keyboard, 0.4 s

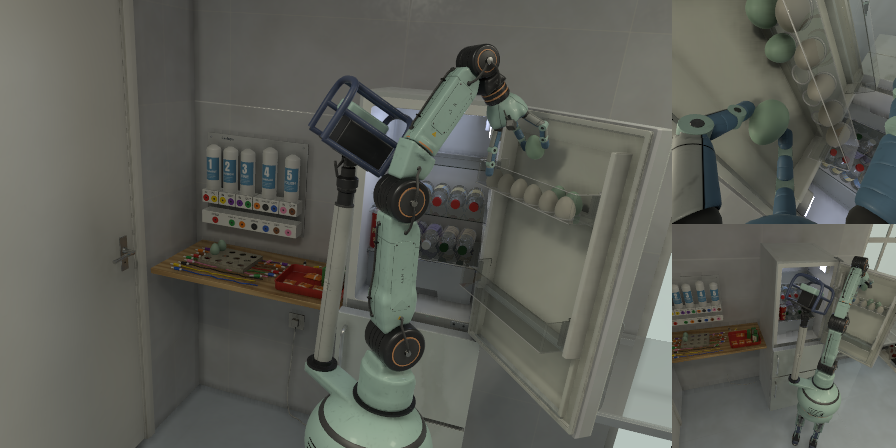R 479 166 1213, 64 75 15, -60 38 70, 97, tips 0 -45 146, 97 56 127, -10 8 148. Base. Camera 925, 2 31 95, 100 -7 0

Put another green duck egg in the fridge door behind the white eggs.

> d7 f4 w1 j1 x15 B 0 1 0.1
